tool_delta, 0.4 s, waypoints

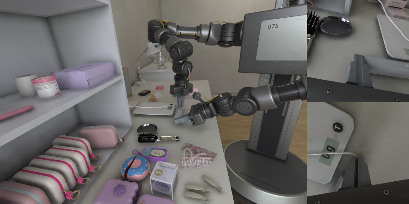R 114 339 748, -6 100 8, 92 2 40, 3. L 73 344 596, -86 42 30, 33 0 94, 0. Camera 368, -4 38 93, 100 10 0

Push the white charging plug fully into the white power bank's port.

R501499500497498535497 L500500500
